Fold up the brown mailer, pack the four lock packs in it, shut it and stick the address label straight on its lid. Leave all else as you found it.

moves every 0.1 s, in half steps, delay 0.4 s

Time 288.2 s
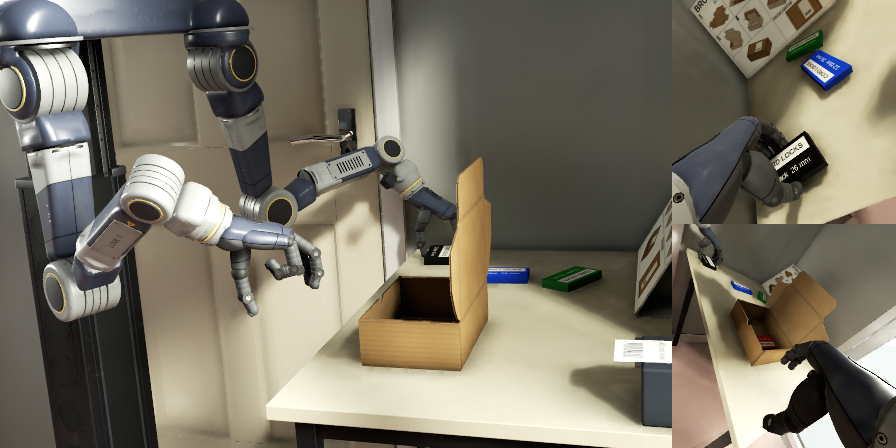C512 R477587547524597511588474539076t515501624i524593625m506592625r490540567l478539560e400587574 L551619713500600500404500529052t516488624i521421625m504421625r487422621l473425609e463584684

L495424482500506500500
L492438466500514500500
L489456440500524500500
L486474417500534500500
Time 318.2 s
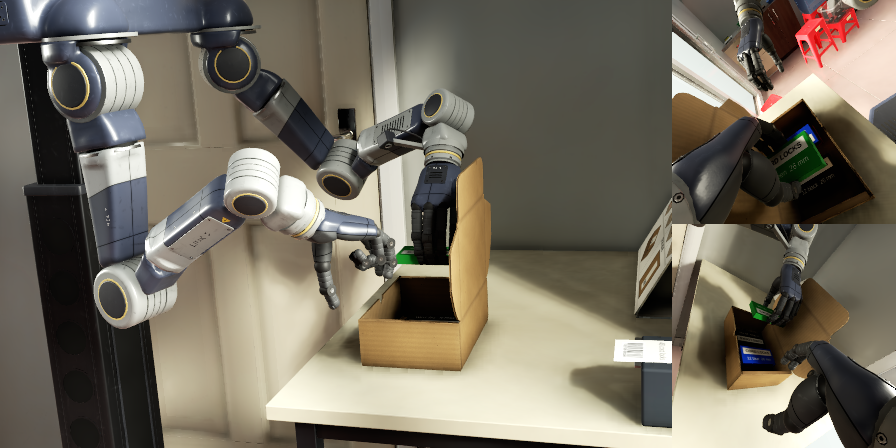C512 R504587551521597516579474556076t515501624i524593625m506592625r490540567l478539560e423587561 L534589598500600500533500594052t515487624i521420625m504420625r487420622l472424609e502566678

L498498502
hold
L498516500
L498546500
L498566500
L500568500
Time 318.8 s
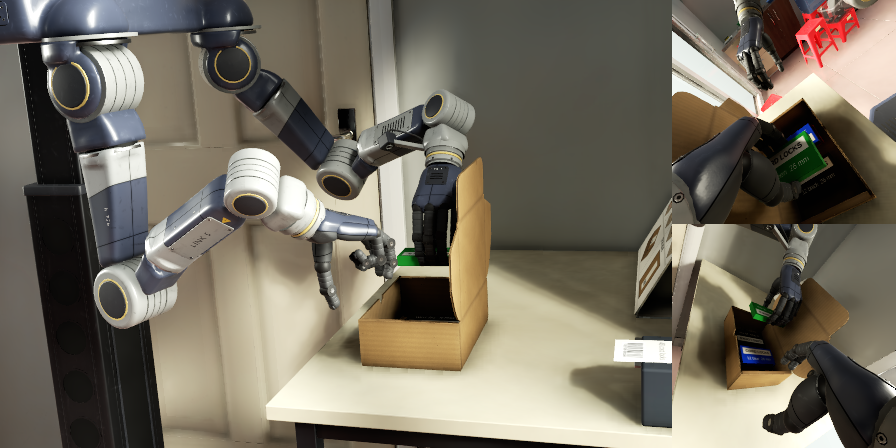C512 R504587551521597516579474556076t515501624i524593625m506592625r490540567l478539560e423587561 L534590598500600500533500594052t515487624i521420626m504419625r488420621l472424609e502566678

L500562500
L498556502e486510502
L498548502
L498534502
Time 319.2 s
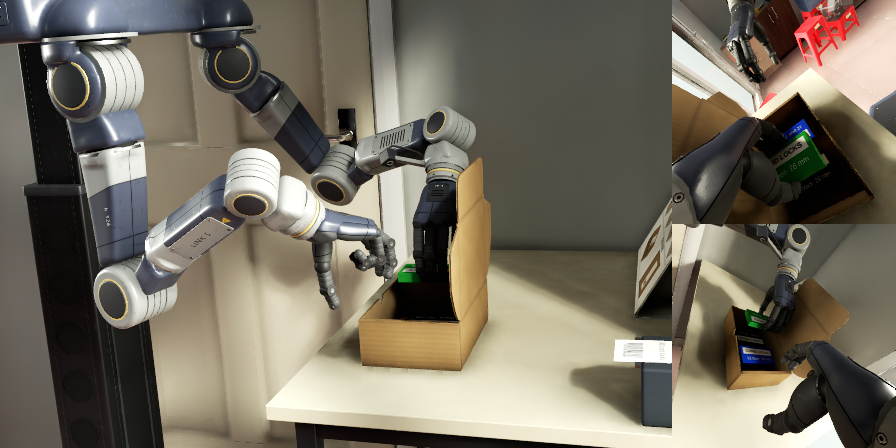C512 R504587551521597516579474556076t515501624i524593625m506592625r490540567l478539560e423587561 L534599598500600500533500594052t515487624i521420626m504419625r488420621l472424609e499569678

L498520500
L498508500
hold
hold
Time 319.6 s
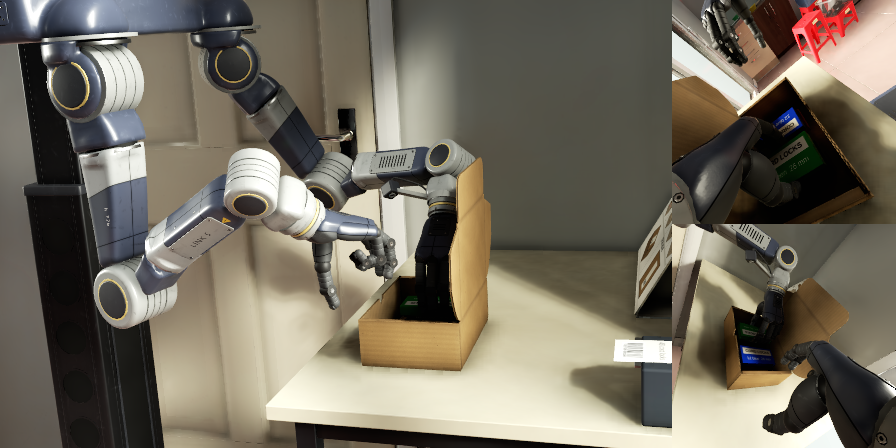C512 R504587551521597516579474556076t515501624i524593625m506592625r490540567l478539560e423587561 L534612598500600500533500594052t515487624i521420626m504419625r488420621l472424609e495572677

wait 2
Lt500489499i500506500m500504500r500502500
Lt500499500i500501500m500501500r500501500
Lt500502500i500499500m500498500r500498500l500498500
Lt500502500i500497500m500497500r500497500l500497500
